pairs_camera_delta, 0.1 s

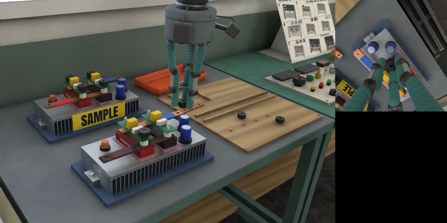R 35 -26 785, -6 89 45, 69 36 -63, 22. Camera 494, 6 -89 -45

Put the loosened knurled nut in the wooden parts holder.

position x=+42 y=-9 z=+29 rotation rx=-0.1 ry=+1.1 rz=+0.3 grip=-10
